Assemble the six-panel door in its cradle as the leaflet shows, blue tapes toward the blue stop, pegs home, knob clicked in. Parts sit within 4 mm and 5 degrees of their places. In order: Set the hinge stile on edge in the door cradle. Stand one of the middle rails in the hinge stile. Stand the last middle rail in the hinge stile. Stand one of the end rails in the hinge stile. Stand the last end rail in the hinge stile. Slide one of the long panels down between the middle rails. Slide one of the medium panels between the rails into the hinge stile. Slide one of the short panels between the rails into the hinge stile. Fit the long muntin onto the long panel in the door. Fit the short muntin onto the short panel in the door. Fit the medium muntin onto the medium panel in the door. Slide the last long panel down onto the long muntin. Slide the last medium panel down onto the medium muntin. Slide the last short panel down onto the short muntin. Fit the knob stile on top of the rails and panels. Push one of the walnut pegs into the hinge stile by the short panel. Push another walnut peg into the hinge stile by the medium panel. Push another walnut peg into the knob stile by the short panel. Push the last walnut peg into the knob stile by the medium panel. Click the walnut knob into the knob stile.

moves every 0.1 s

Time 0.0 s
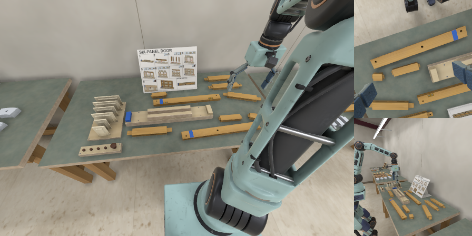C552 R570592365500600500400500492138e538498288

R500500500500500500460
R498503503500502500460
R495508509500505500460
R490515518500510500460
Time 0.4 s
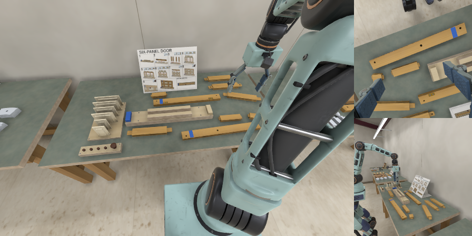C552 R568595368500600500400500498106e538499289

R485522526501515500460
R481526530501518500469
R479526530501519499500
R478526530501519499500
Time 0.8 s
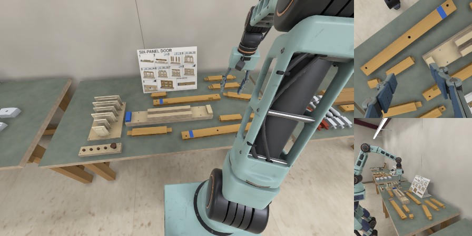C552 R560606381501600500403501525068e538503301

R478526529501518500500
R477527530501518500500
R476527529501519500500
R475527529501519500500
